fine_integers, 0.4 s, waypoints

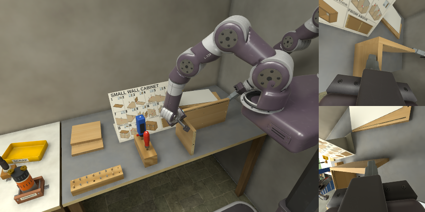R 506 -113 969, 39 51 -77, -2 -83 -56, 0. L 442 273 969, 48 -53 -70, -11 -83 55, 0. Base. Camera -307 698 1659, 76 -31 -57, -39 -92 -2
50621,-11332,96896,-25048,1848,-4966,0,44193,27283,96876,24524,539,6780,0,0,0,0

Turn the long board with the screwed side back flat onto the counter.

51318,-10631,96672,-24985,2010,-4176,0,45095,26462,97223,24451,787,6093,0,-6,2,0
